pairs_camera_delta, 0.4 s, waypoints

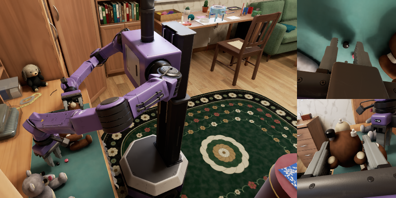R -351 47 930, 40 56 -73, -92 24 -32, 57. L -401 258 838, 0 80 61, 37 -56 74, 33. Base. Camera 757, 0 -79 -61

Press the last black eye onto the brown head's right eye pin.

R: position x=+0 y=+0 z=+0 grip=-9 | L: position x=+0 y=+15 z=+12 rotation rx=+0.0 ry=+0.0 rz=+0.1 | base forward=+0 left=+0 turn_left=+0.0
